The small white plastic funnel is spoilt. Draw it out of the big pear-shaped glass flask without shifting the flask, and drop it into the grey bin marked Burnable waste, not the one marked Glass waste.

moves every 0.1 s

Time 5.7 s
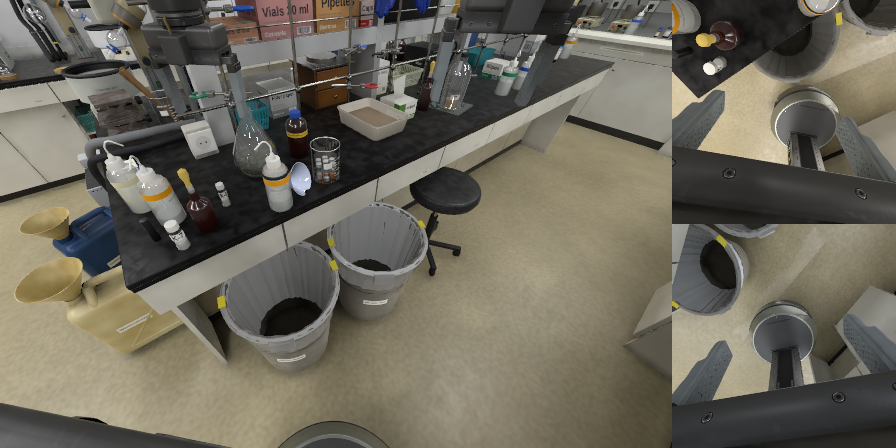C545 R552536348500600500599500485110e560481285 L444549369500600500599500485110e425485308

hold
L501500500
L503501504501502501500
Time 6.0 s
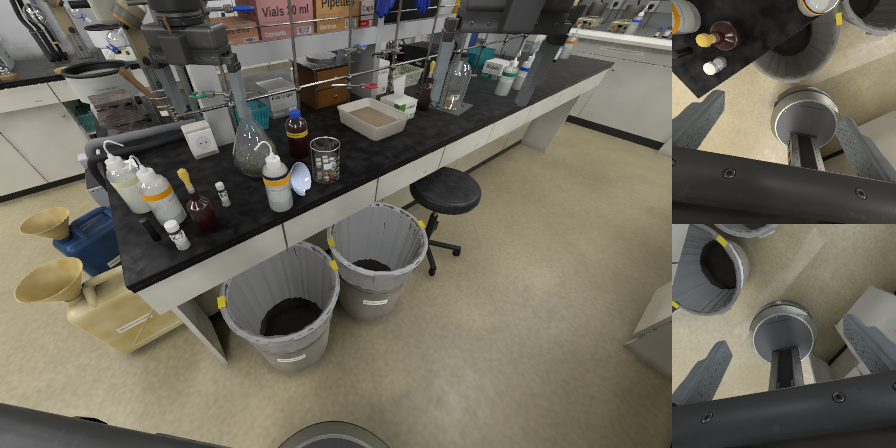C545 R552536348500600500599500485110e560481285 L444549369500600500599500485110e425485309

L507502510504505501500
L512502517506508502500e505507507
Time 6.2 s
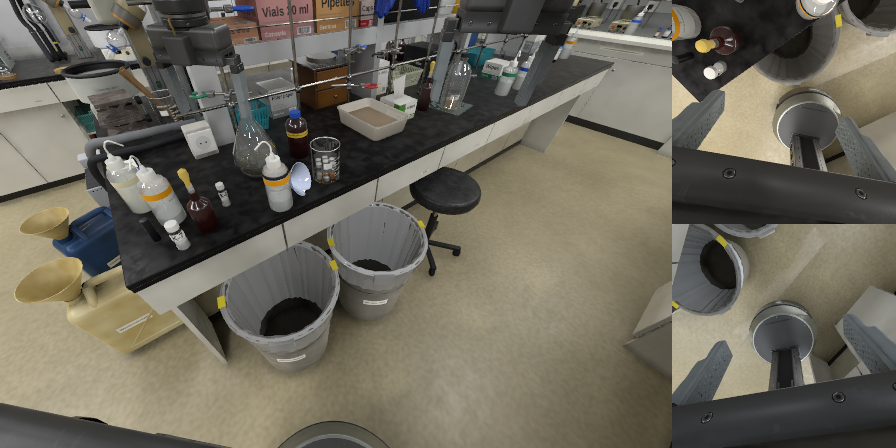C545 R552536348500600500599500485110e560481285 L445549371499600502598501482110e426486309

L517503523509510502500e507510511
L523504530511512503500e510512513
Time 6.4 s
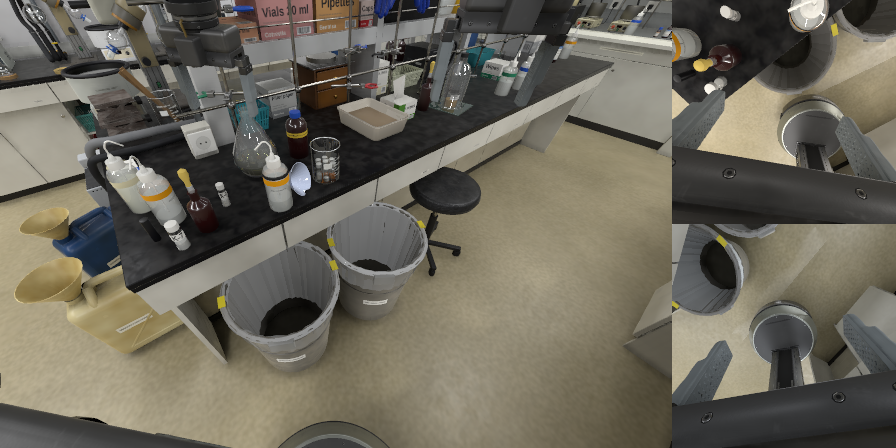C545 R552536348500600500599500485110e560481285 L448550375498600508597504475110e427488311

L529504535514514503500e511514515
L535503539516516503500e515516517
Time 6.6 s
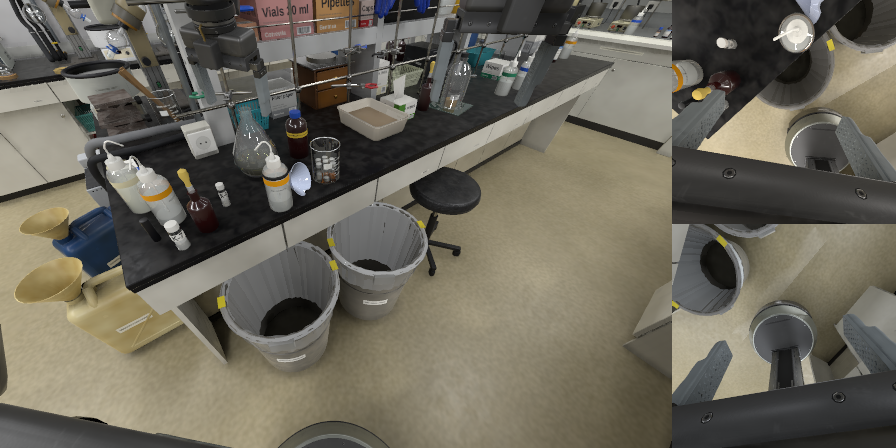C545 R552536348500600500599500485110e560481285 L454551382497598517594509466110e430491314

L539502542517516503500e516520517
L542501544518515502500e517523518
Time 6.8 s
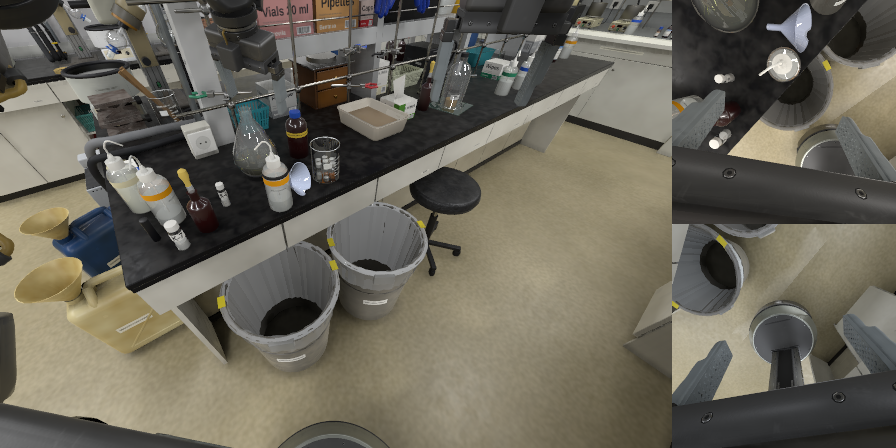C545 R552536348500600500599500485110e560481285 L462551391497596529589515457110e434495318

L544500544520514502500e517526519
L543500544520512502500e517529518
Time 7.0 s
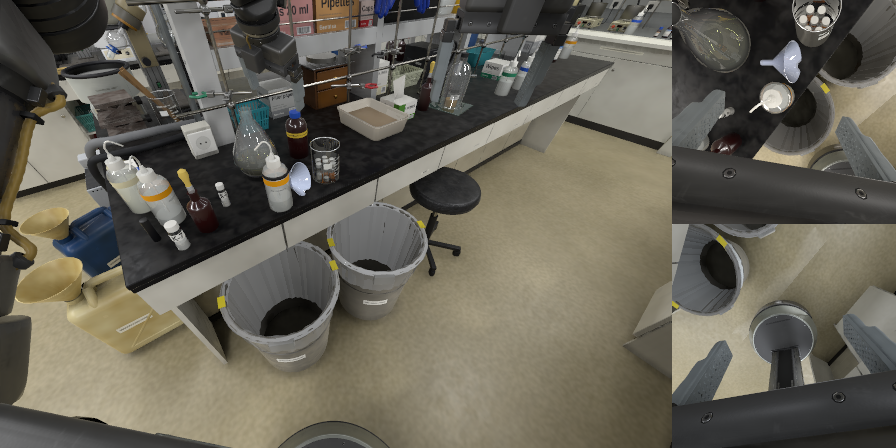C545 R552536348500600500599500485110e560481285 L471551400500591541584523451110e438500322

L541501542519509501500e518531518
L535504539518506501500e517533518
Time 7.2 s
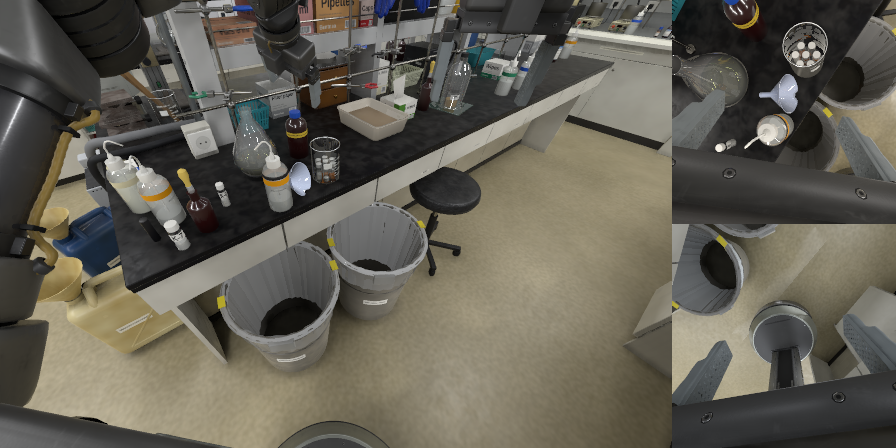C545 R552536348500600500599500485110e560481285 L479552408502585553580530449110e442506325

L527507536516502501500e516535516
L518512532513499502500e517536514
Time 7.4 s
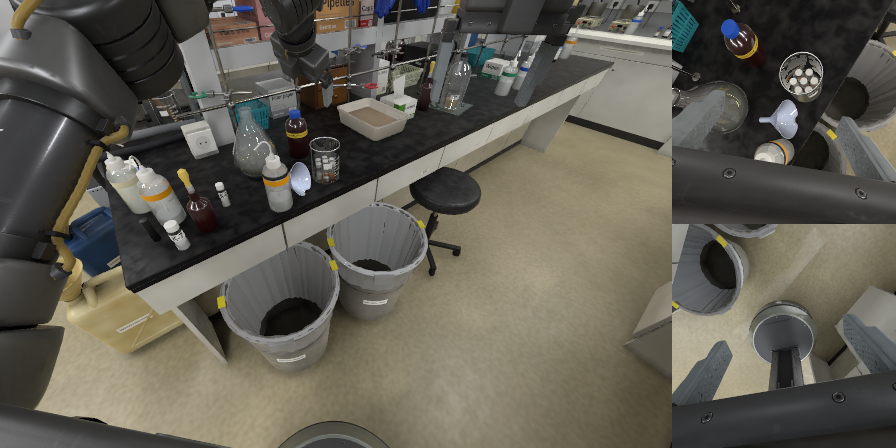C545 R552536348500600500599500485110e560481285 L485553415503579562579536450110e446513329

L509519527510496502500e515536514
L501527521507493503500e512537512
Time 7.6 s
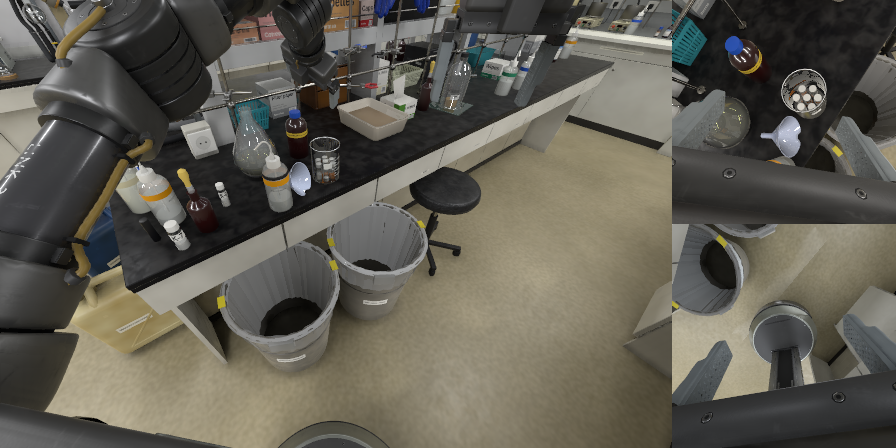C545 R552536348500600500599500485110e560481285 L487557421500574567579541455110e450520331

L493534515503491505500e513537510
L488540509499490506500e514535508
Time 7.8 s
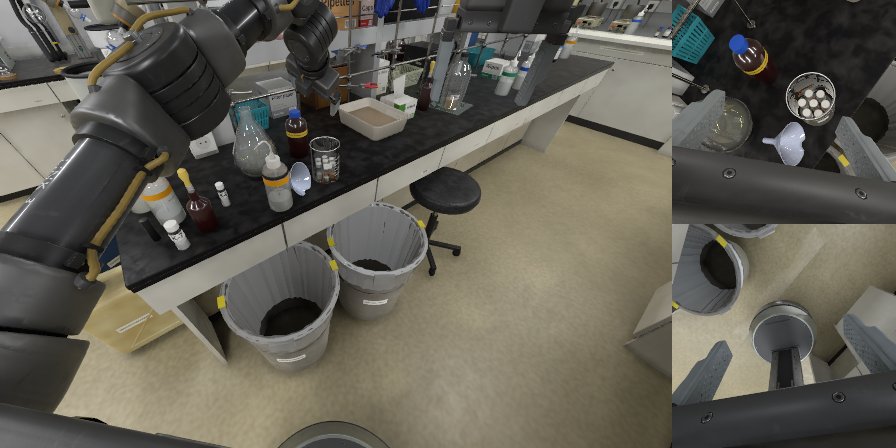C545 R552536348500600500599500485110e560481285 L486563425493572569581544461110e452527333

L485545502496490507500e511534506
L483547496493490508500e511532504
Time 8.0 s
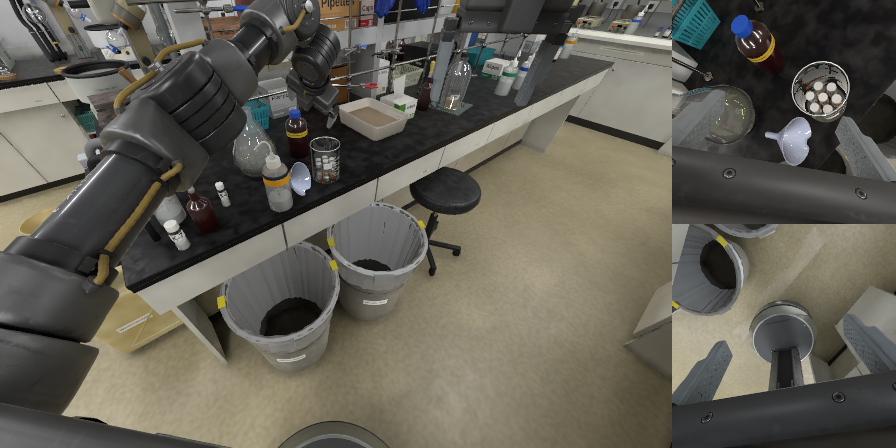C545 R552536348500600500599500485110e560481285 L483573425485574566581547466110e455534334

L483547491492491508500e509529503
L483545488491492508500e508525501
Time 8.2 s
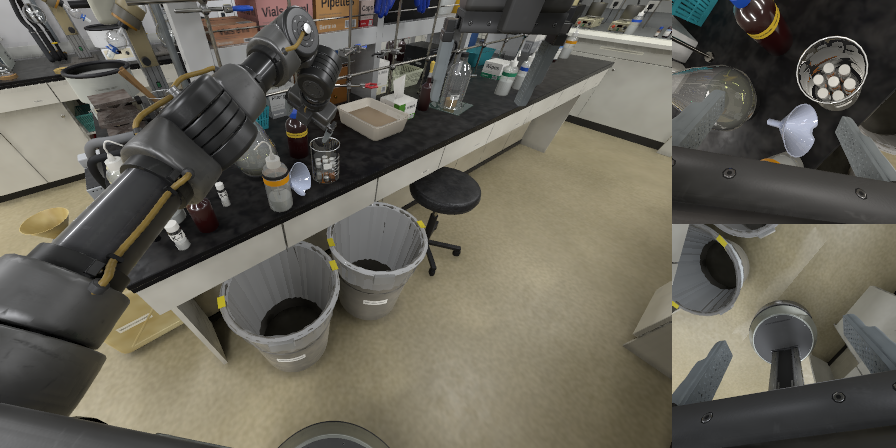C545 R552536348500600500599500485110e560481285 L480582424476577560581550468110e457541335

L486540486491494507500e507522502
L488534485491495506500e506518501
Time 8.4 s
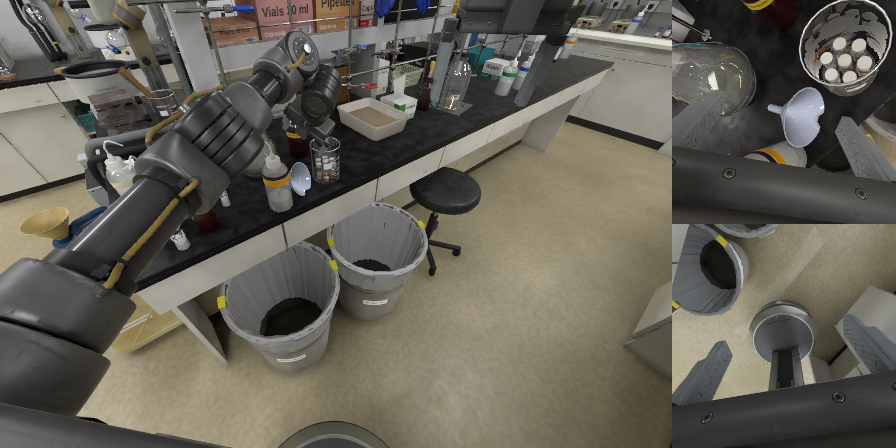C545 R552536348500600500599500485110e560481285 L477591421470579553579552468110e458545335

L490527487492496505500e504514500
L494519490494498504500e504510500
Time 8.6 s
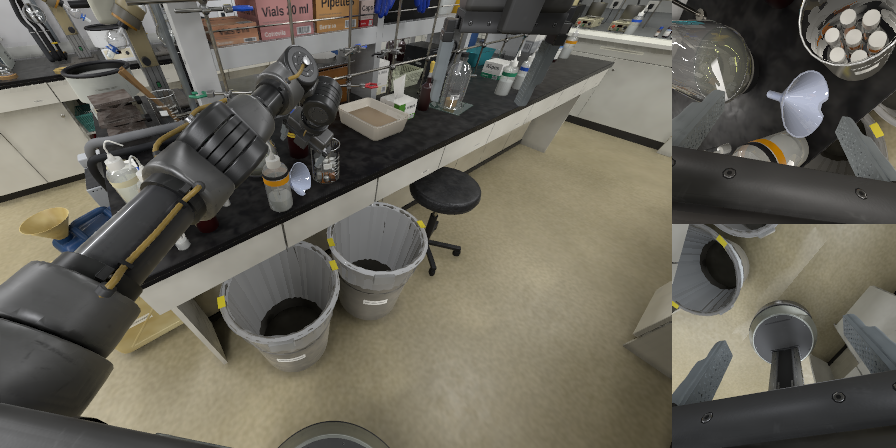C545 R552536348500600500599500485110e560481285 L474597418465581548578553468110e459549335

L497511494496499503500e503506499
L499504497e502502500
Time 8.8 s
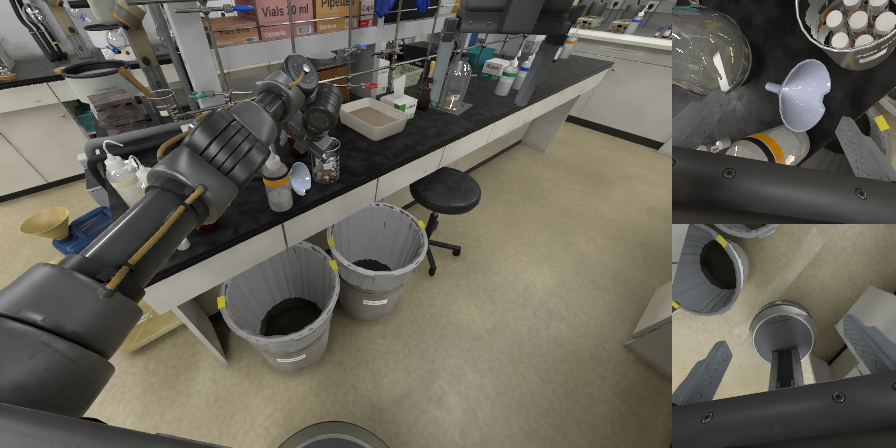C545 R552536348500600500599500485110e560481285 L474600417463581545577554466110e460550335

hold
hold
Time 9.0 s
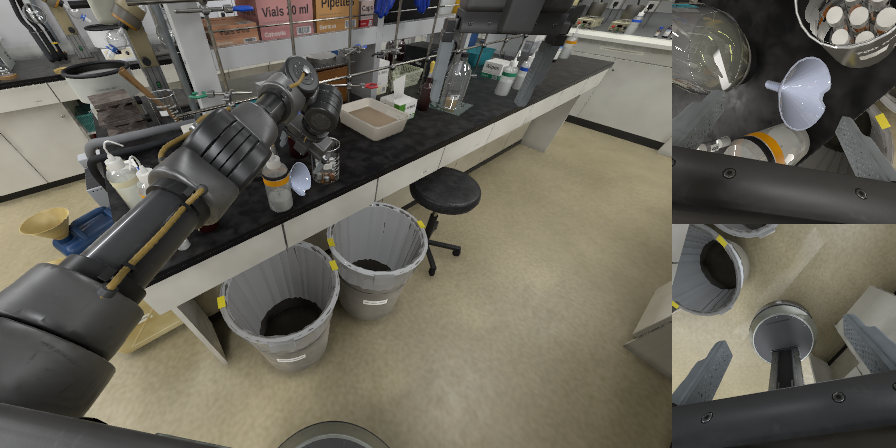C545 R552536348500600500599500485110e560481285 L474600417463581545577554466110e460550335

hold
L496505503500500500460
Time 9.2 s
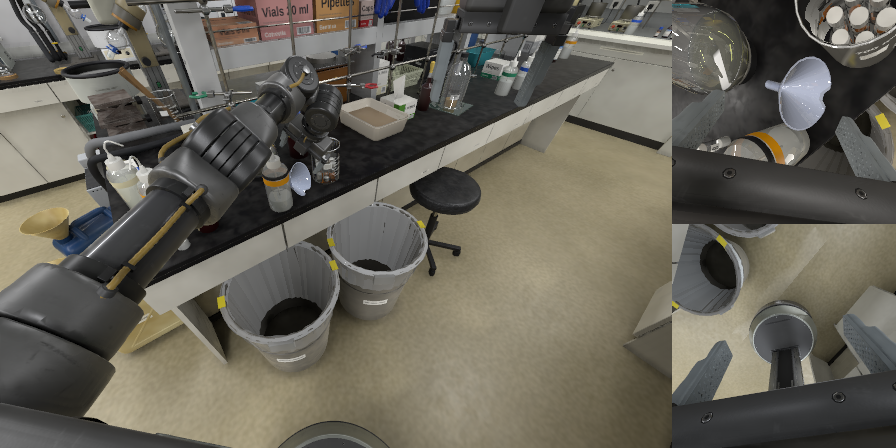C545 R552536348500600500599500485110e560481285 L474600417463581545577554466110e460550335

L493510506500499500460
L490515508500499500460
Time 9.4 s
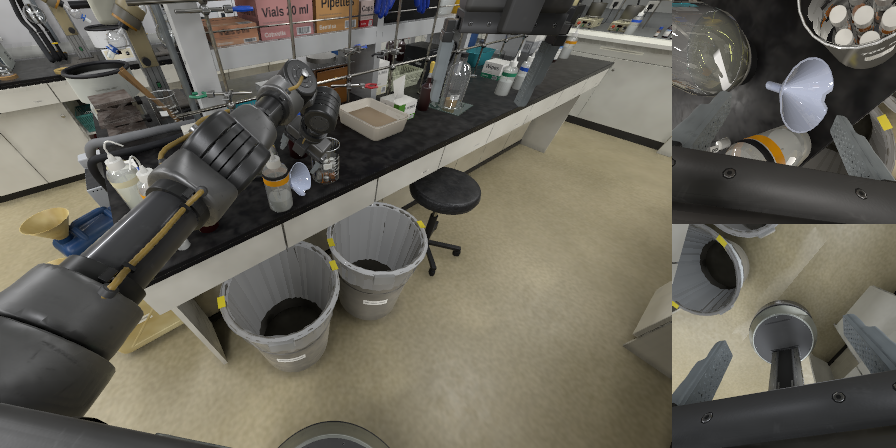C545 R552536348500600500599500485110e560481285 L472602418462581544577554467091e459551335

L490516510501500500460
L490518510501500500460
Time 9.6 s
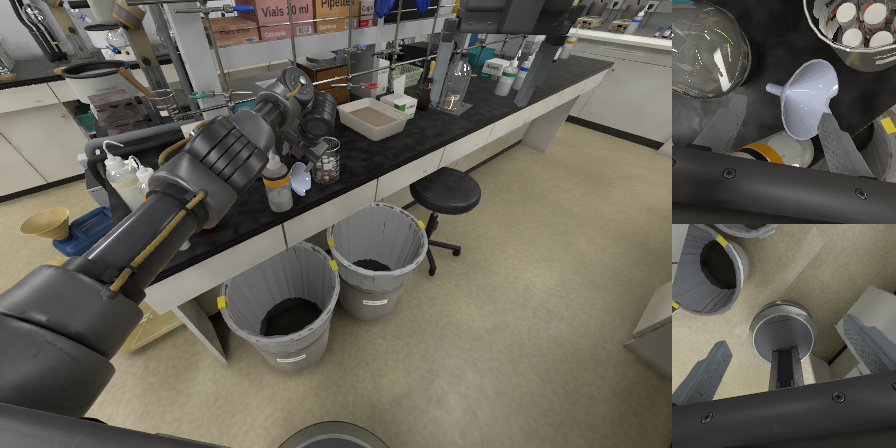C545 R552536348500600500599500485110e560481285 L470605420462581544578554467066e458553336

L490518510500500500466
L491515509
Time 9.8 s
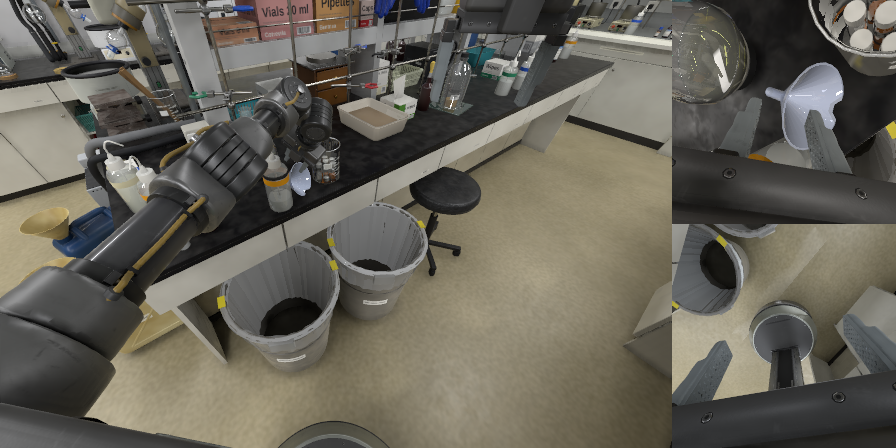C545 R552536348500600500599500485110e560481285 L468609422462581544578554467037e457556336

L493512507501500500500
L495510506
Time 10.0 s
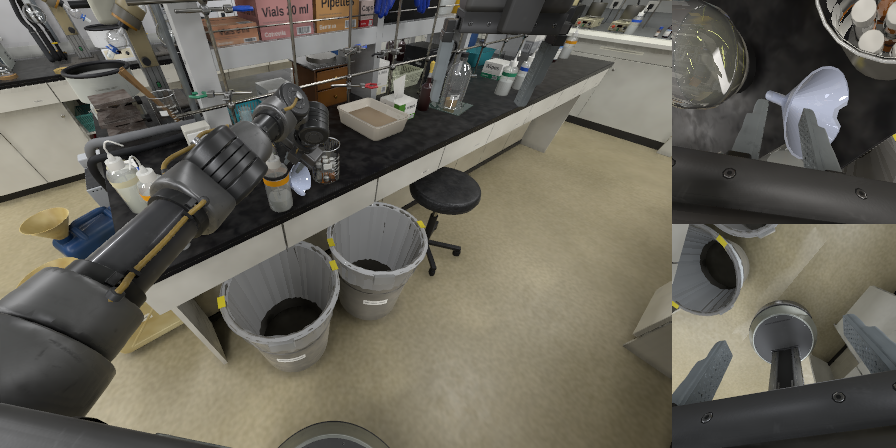C545 R552536348500600500599500485110e560481285 L466612423462581544578554467032e457557336

L496509505
L498505503
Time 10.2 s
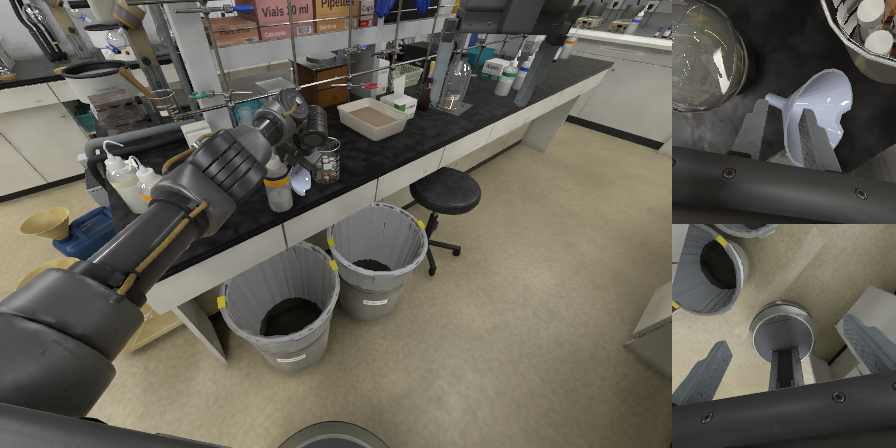C545 R552536348500600500599500485110e560481285 L465614424462581545578554468032e457558336

hold
hold
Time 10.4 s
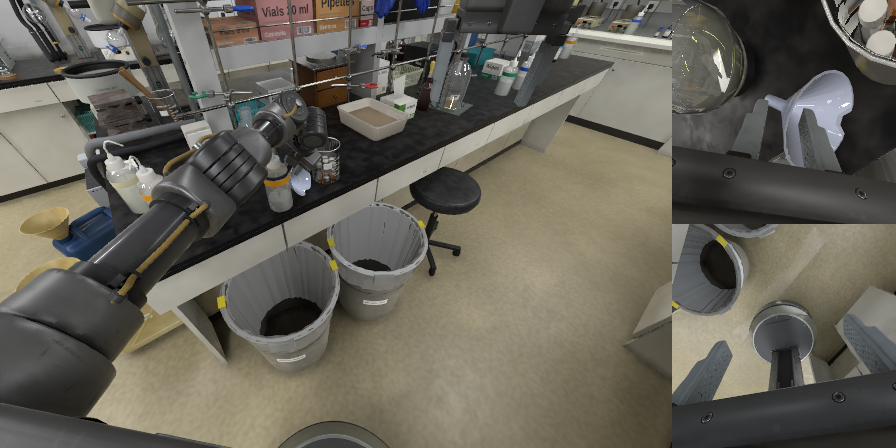C545 R552536348500600500599500485110e560481285 L465615425462581545578554468032e456558336

hold
L500500500500500500468
hold
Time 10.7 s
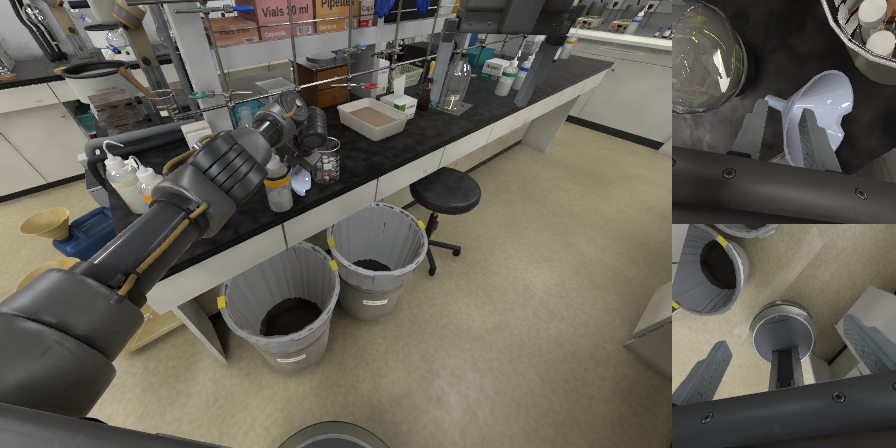C545 R552536348500600500599500485110e560481285 L465615425462581545578554468030e456558336

hold
hold
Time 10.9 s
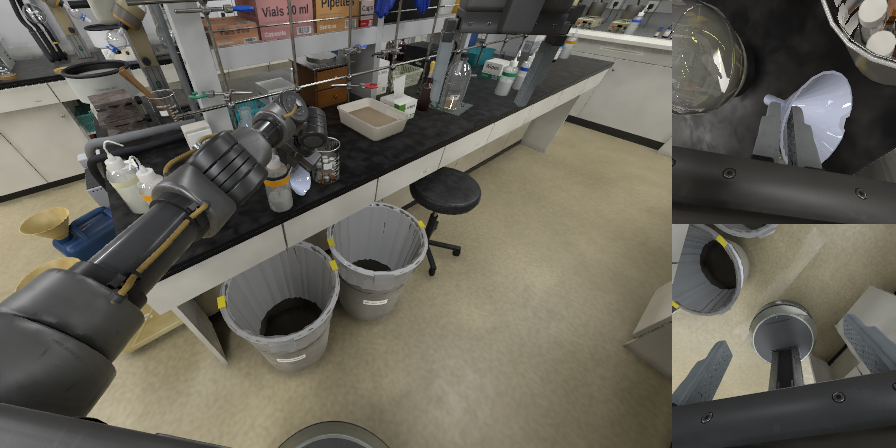C545 R552536348500600500599500485110e560481285 L465615425462581545578554468003e457558336

hold
hold
hold
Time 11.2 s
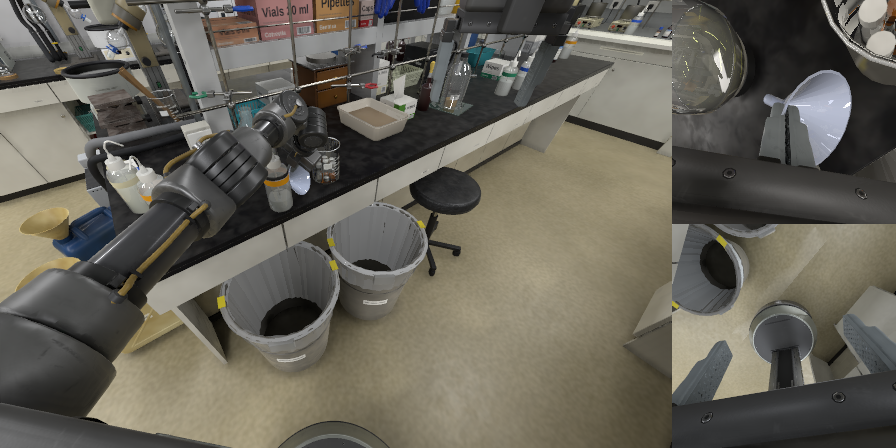C545 R552536348500600500599500485110e560481285 L465615425462581545578554468001e457558336

hold
L501493499
L502485498
